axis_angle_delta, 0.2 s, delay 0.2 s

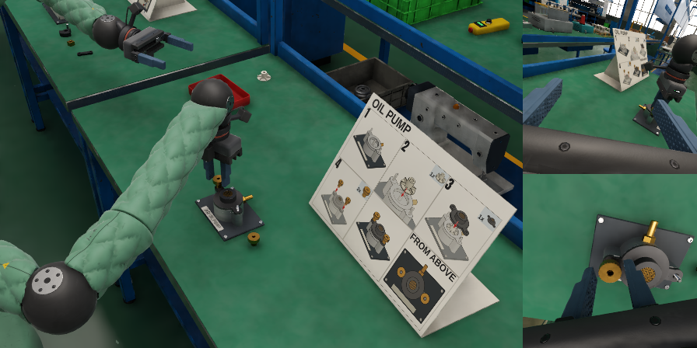R 815 -317 78, 0 0 -100, 57 -82 0, 34. L 814 6 229, 65 -76 -7, -76 -65 5, 110. Camera 535 -1366 966, 27 73 -63, 94 -35 -1

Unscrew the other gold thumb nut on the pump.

right position: 0.0 0.0 0.1; rotation: 0.00 0.00 -1.00 49.3
left position: 0.0 0.0 0.0; rotation: -0.64 -0.77 0.03 0.1
